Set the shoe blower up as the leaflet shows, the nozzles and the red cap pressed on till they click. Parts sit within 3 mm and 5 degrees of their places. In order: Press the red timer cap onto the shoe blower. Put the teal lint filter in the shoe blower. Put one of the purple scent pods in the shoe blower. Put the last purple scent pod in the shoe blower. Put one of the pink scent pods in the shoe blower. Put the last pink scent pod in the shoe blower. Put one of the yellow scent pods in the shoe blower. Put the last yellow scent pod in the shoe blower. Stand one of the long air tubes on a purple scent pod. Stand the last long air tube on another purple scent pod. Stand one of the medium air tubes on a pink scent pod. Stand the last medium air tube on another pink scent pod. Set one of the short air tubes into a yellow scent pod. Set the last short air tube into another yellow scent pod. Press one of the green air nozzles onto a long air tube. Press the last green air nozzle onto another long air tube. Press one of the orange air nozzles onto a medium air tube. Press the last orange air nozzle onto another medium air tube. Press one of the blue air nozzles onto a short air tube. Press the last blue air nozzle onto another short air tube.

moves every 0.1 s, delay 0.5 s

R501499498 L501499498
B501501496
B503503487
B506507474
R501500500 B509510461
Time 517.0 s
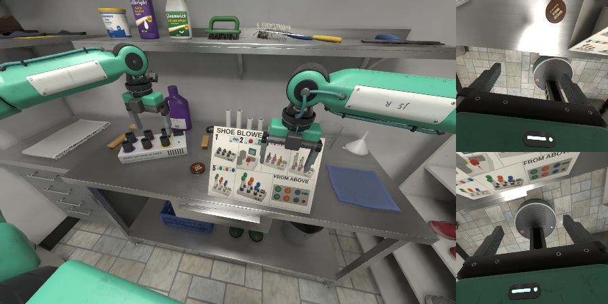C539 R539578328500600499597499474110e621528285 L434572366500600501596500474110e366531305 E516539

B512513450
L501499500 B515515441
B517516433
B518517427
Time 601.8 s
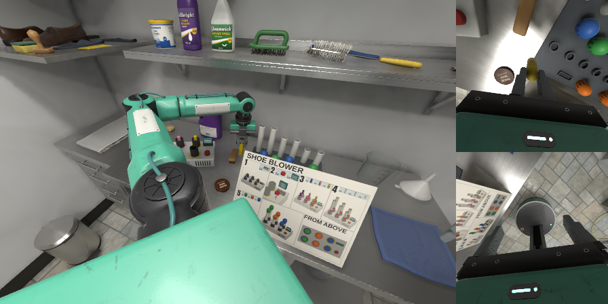C541 R604577262500600499543499410110e624526172 L512620401500600501600500495020e427560369 E565540

L448497512500498501500
L448497512500498500500e480505478
L449498512500498500500
L452498511501498500500
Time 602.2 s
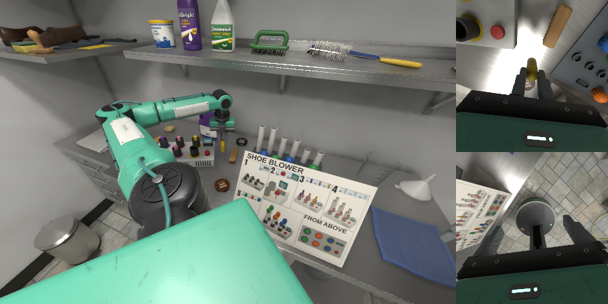C541 R604577262500600499543499410110e624526172 L489619406501600501600500498020e412564358 E565540

L461498508501498501500
L472498506500498501500
L486498503
L495499500500499500500
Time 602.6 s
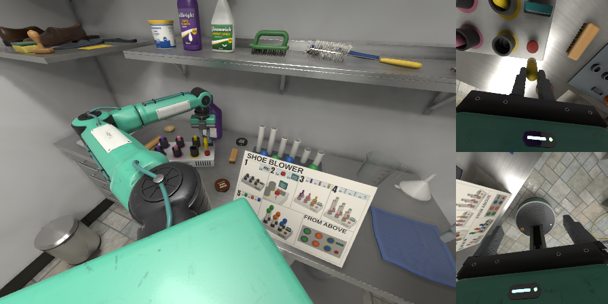C541 R604577262500600499543499410110e624526172 L467619412500600501600500501020e401565348 E565540

hold
hold
L500509498501500499500
L500520498e501506501
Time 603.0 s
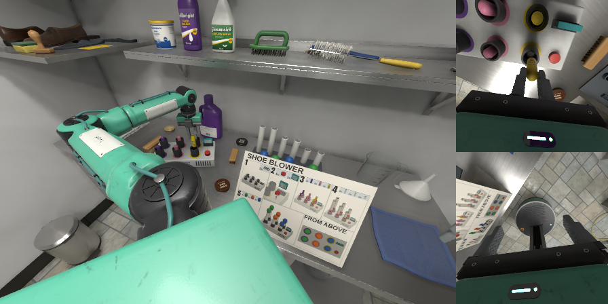C541 R604577262500600499543499410110e625526172 L452619416500600501600500503020e396565342 E565540

L499524499e502507502
L499522499500500499500
L499518499
L499514498
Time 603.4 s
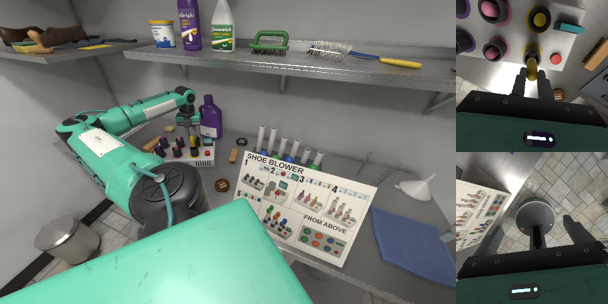C541 R604577262500600499543499410110e625526172 L452619416500600501600500504020e396565341 E565540

L500511498
L500509498
L499505499
hold
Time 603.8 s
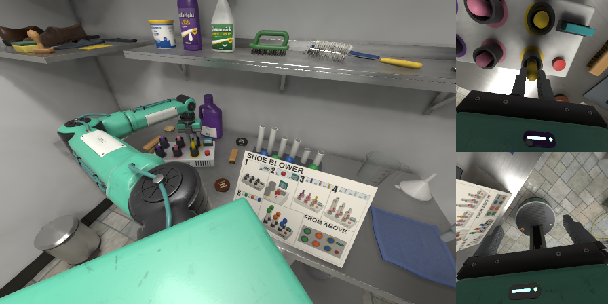C541 R604577262500600499543499410110e625526172 L452630416501600501600499504020e396567341 E565540

hold
L499500499500500500514
hold
hold
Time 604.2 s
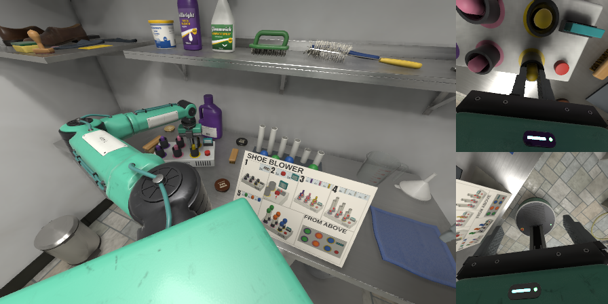C541 R604577262500600499543499410110e625526172 L452635416501600501600499504020e396567341 E565540

L500498498
L500489498
L500475498e500500500
L504463500501501500520e501497502
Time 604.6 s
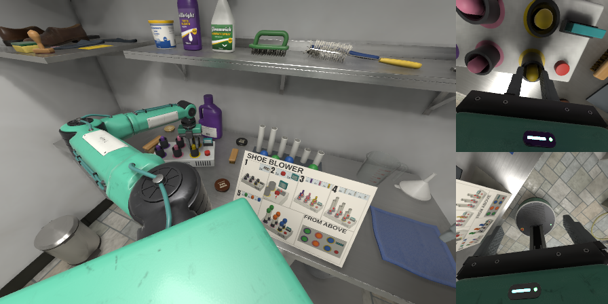C541 R604577262500600499543499410110e625526172 L451635416501600501600499504034e396567341 E565540

L511455502503503500500e504496506
L523458505504504500500e509496512
L536467509504504500500e518496523
L545479511504504500500e523495528
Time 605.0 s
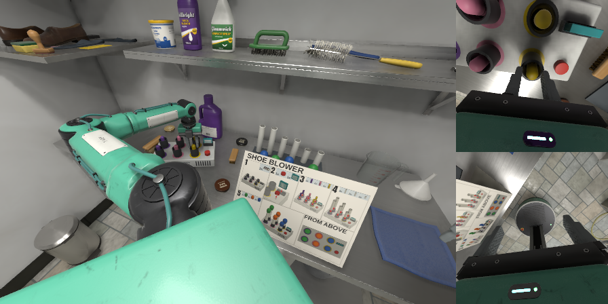C541 R604577262500600499543499410110e625526172 L452632416501600501600499504034e396567341 E565540

L549488512504505500500e526497529
L551493512504505499500e528495529
L551497511504504499500e531496529
L551498511504504499500
